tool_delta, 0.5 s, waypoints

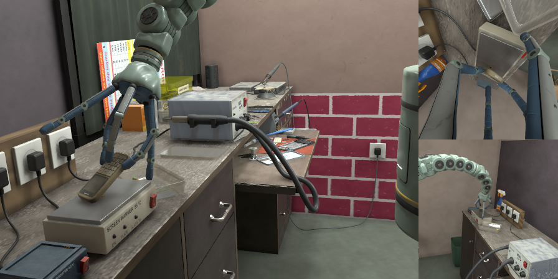R -196 234 781, -33 82 -47, 63 -18 -75, 42, tips 0 -28 191, 109 -35 186, 18 25 191, -14 19 190, -122 -40 179. Camera 361, -1 25 97, 100 5 0

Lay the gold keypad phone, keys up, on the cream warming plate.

R526487519499512493485t500506499i500500500m491495498r500500500l500500499
